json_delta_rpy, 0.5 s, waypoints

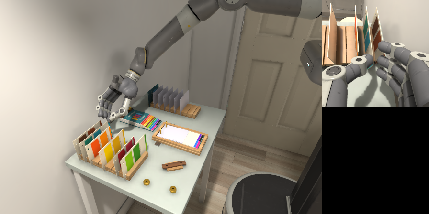R 834 298 121, 30 66 -69, 95 -25 17, 7, tips 0 -16 176, 30 13 178, 0 14 178, -30 14 178. Base. Camera 369 869 599, 32 -79 -53, -93 -37 -1

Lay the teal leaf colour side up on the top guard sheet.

{"arm": {"position": {"x": -3.7, "y": 0.1, "z": -19.8}, "rotation": {"roll": 0.0, "pitch": 0.0, "yaw": -0.1}, "grip": 0.04, "thumb": {"thumb_x": 0.0, "thumb_y": 0.1, "thumb_z": 0.1}, "index": {"index_x": 0.0, "index_y": 0.3, "index_z": 0.1}, "middle": {"middle_x": 0.0, "middle_y": -0.1, "middle_z": 0.0}, "ring": {"ring_x": 0.0, "ring_y": 0.1, "ring_z": 0.0}}}
